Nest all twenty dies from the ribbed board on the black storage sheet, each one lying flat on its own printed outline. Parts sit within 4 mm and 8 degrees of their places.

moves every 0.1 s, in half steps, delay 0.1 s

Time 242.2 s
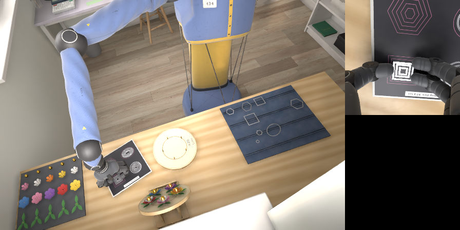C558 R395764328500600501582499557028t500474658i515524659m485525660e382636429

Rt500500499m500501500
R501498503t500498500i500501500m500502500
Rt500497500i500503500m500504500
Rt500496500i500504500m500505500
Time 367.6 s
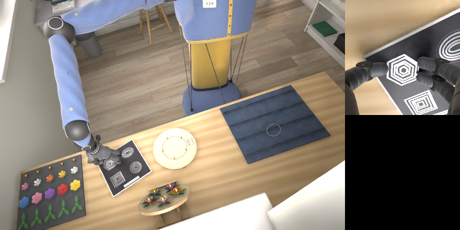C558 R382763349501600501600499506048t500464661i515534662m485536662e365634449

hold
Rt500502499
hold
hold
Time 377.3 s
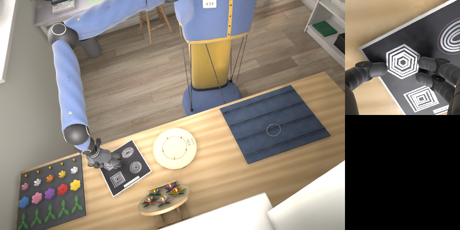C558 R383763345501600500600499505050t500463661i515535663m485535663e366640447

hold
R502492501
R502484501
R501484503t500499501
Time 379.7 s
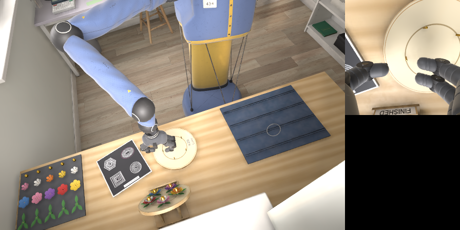C558 R457752359502600500599499513046t500465659i515534660m485534660e381631430

R613498526501496498500e554504452
R613496526501496498500e556500453
R613496526501496498500e558502453
R614498524e563508451
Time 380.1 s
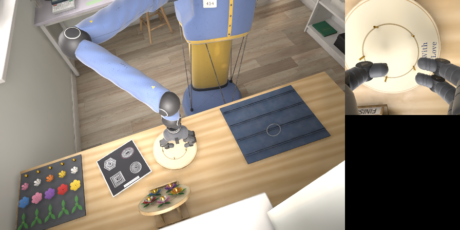C558 R478753364502600500599498515047t500465659i515534660m485534660e390631422

R612498523501496498500e564508454
R612498523e568504456
R611500525501496498500
R613498526
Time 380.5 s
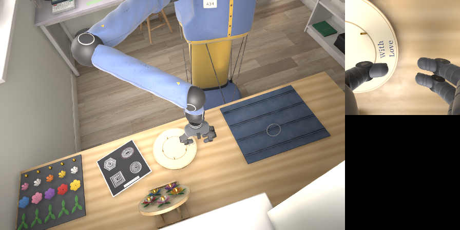C558 R505753369503600501598497518047t500464659i515534660m485534660e409631409

R611500525499496497500
R612498523499496497500e581508461
R611500525500496500500e598482460
R614500524500496500500e606470464
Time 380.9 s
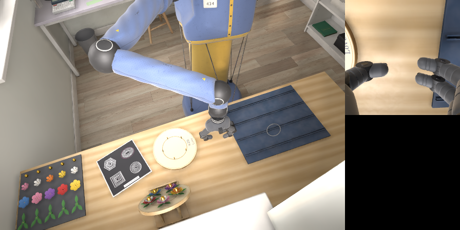C558 R528753373503600501598497520047t500464659i515534660m485534660e428631400

R614500524e599484469
R610498524499496497500e592502475
R611500527e591514477
R611500525501496498500e592516479
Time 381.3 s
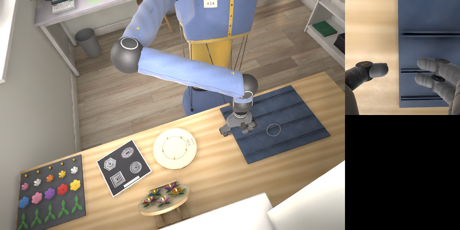C558 R549754377503600501597497523047t500464659i515534660m485534660e445629395

R614500524501496498500e599516483
R614500524e600512487
R612500523498496499500e600510492
R611500525e596514494
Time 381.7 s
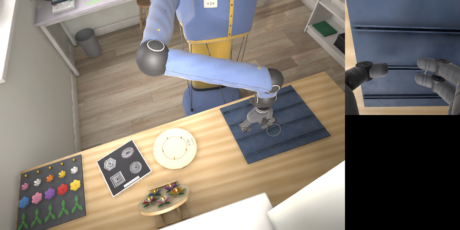C558 R576755382504600501597496525047t500464659i515534660m485534660e472631391

R607502525499496497500e597516499
R596506520499496497500e582516501
R580506518e573518504
R563508515500498500500e559514504
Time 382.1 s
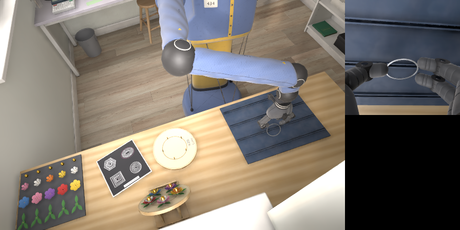C558 R595756386505600501596495528047t500464659i515534660m485534660e487633391

R540512509
R521514507
R507508503
hold
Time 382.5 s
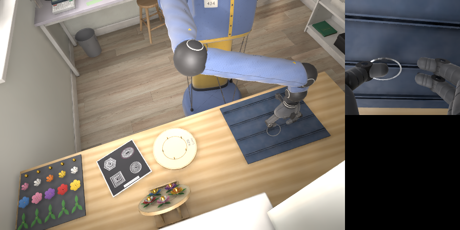C558 R603759388504600502596496528047t500464659i515534660m485534660e497636391

hold
hold
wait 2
R502502501
hold
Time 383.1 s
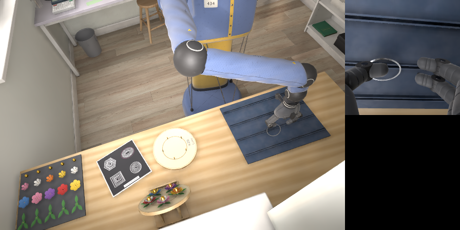C558 R603759388505600502596495528047t500464659i515534660m485534660e497636391

hold
hold
R500504504
R499510506
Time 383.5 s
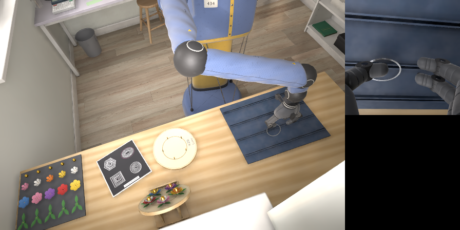C558 R602759388505600502596495528047t500464659i515534660m485534660e497636391

R500514504
R501512503499500497500
hold
hold
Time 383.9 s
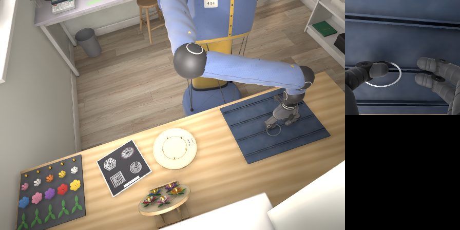C558 R602762388505600501596494528047t500465658i515534660m485534660e496638391

hold
hold
R500498504
R499500508
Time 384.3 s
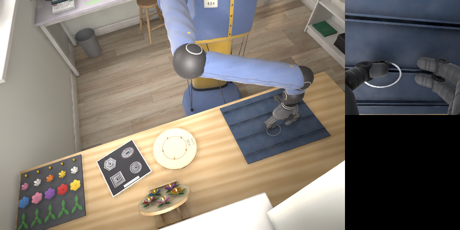C558 R602762388506600501596494528047t500465658i515534660m485534660e496638391

R499500513
R498498514
R498498514
R498498510
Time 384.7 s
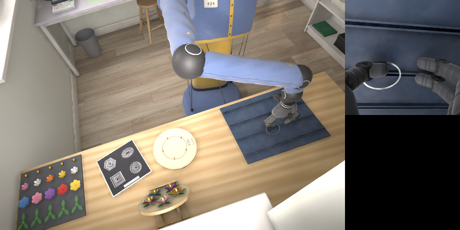C558 R602762391506600501596494528047t500465658i515534660m485534660e495639391

R501498503
R503496497
R503488499
R502482501
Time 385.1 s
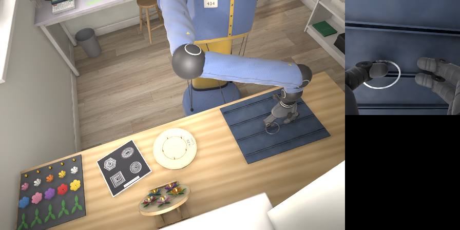C558 R602762391506600501596494528047t500465658i515534660m485534660e495639391

R501484503
hold
hold
hold
R500490500t500496507i500507510m500507510
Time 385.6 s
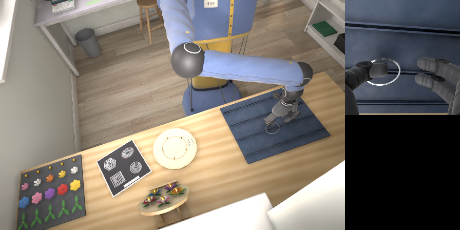C558 R602760391506600501596494528047t500465658i515534660m485534660e495637391

R498482495499500502500t500494509
R487480481498498504500
R475484467499498506500
R470490463499498508500t500499501
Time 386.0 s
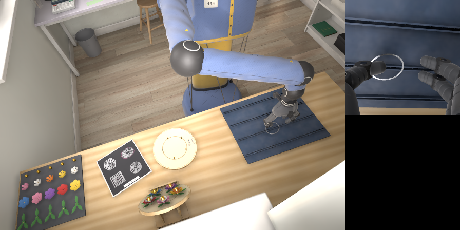C558 R598756387503600501596497529060t500459667i515541670m485541670e494634391

R474496469497498507500t500499501e504486502
R487502481t500501500e502492501
R495504491499500502500t500501499
R500504500t500499500
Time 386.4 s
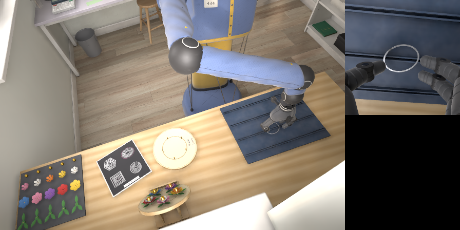C558 R595757382500600500595500530059t500459668i515541670m485541670e493632391

hold
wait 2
R501496503
R502494501500498500500
R502488501500488500500
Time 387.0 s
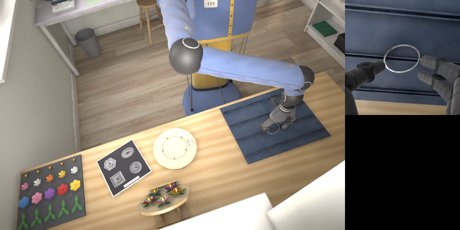C558 R594757382500600500595500530061t500457668i515541670m485541670e493632391

R501486503500476500500
R496488509500460500500
R492494514500448500500
R489496515500444500500e503476503
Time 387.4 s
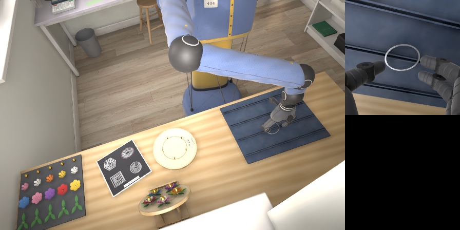C558 R594755383500600500586500550061t500457668i515541670m485541670e493629391

R492496514500444500500
R496500509500454500500
R498504505500468500500
R501502503500482500500
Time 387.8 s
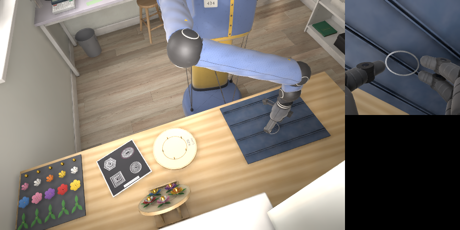C558 R592755385500600500562500578061t500457668i515541670m485541670e493624392

R501500503
hold
hold
hold
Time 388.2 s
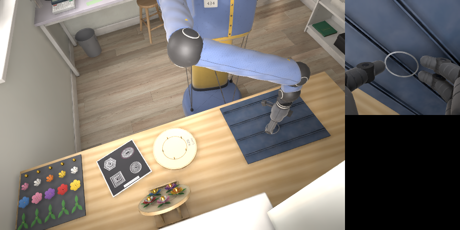C558 R592756385500600500558500581061t500457668i515541670m485541670e493624392

R502506501
R502514501
R501518503
R501514503
R501510503
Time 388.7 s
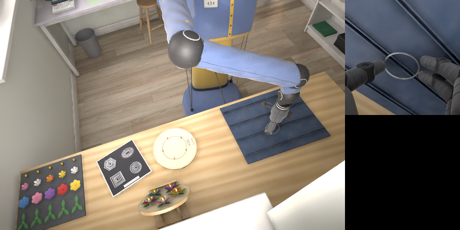C558 R592759385500600500558500581061t500457668i515541670m485541670e494627392

R501506503500498500500
hold
R502500501
hold
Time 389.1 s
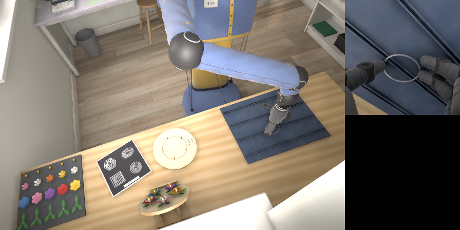C558 R592760385500600500558500582061t500457668i515541670m485541670e494627392

hold
Rt500502498i500496494
Rt500505493i500495493
Rt500505493i500496493
hold
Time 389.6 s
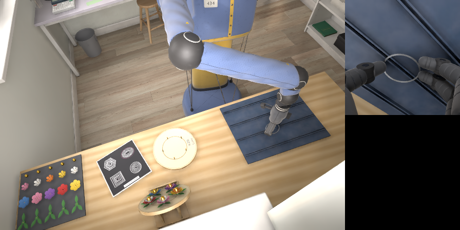C558 R592760385500600500558500582055t500461664i515536664m485541670e494628392

Rt500501498
Rt500500502m500499500
Rt500500505i500497499m500496498
Rt500501504
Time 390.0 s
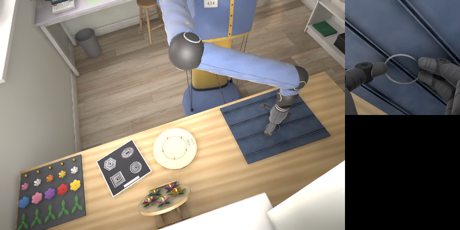C558 R592760385500600500558500582053t500462663i515535661m485541670e494628392

Rt500501501i500497498m500496497
Rt500502499i500499499
Rt500503497m500497497
hold
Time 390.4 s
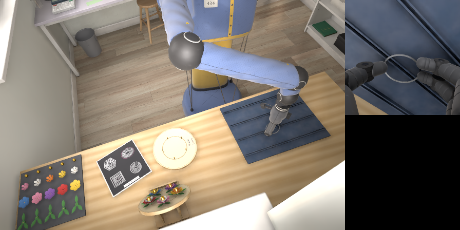C558 R592760385500600500558500582052t500462665i515532660m485540668e494628392

R501496503m500496498
R501488503
R501480503
R501484503
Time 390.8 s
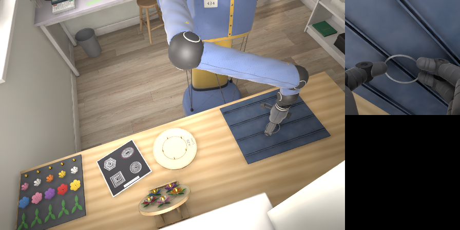C558 R592759385500600500558500582052t500462663i515532660m485540667e494627392

hold
R502498501
hold
R501496503
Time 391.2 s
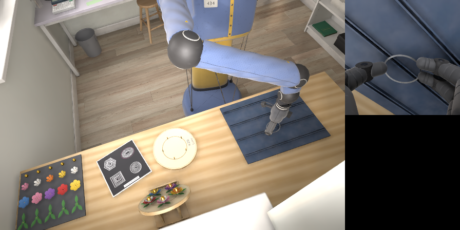C558 R592758385500600500558500582052t500462663i515532660m485540667e493626392

R493490501
R478484499e480486500
R451484496e459484499
R424488493500502500500e431488498
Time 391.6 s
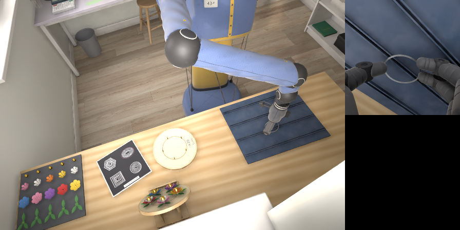C558 R589756384500600500558500582052t500462663i515532660m485540667e491624392

R406492489e411492498
R396494487500502500500e403492501
R394496488500502500500e402494505
R391496489502504501500e400494508
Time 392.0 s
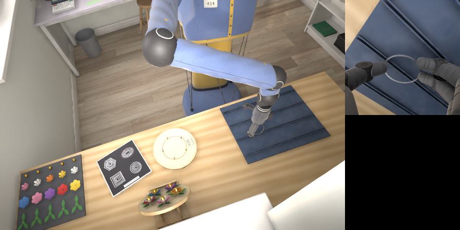C558 R568755382501600499559500581052t500462663i515532660m485540667e473621392

R392494487
R394494488501502503500
R393496490499504502500
R391496489e406494524
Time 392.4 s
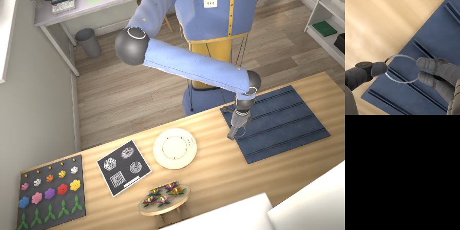C558 R542754379500600499561500579052t500462663i515532660m485540667e446619396

R394496488e409492528
R395494486502502501500e410494530
R396496489502504501500e409498534
R394496488e407500538
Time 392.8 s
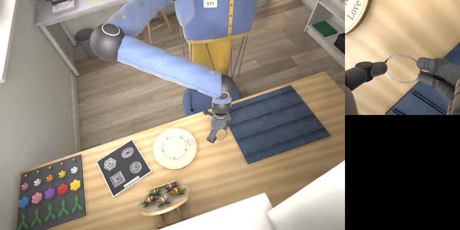C558 R519754376501600500562500578052t500462663i515532660m485540667e426617403

R394496488499502502500e412500540
R394494488499502502500e413500543
R393496490499504502500e419500545
R393496490e420500548
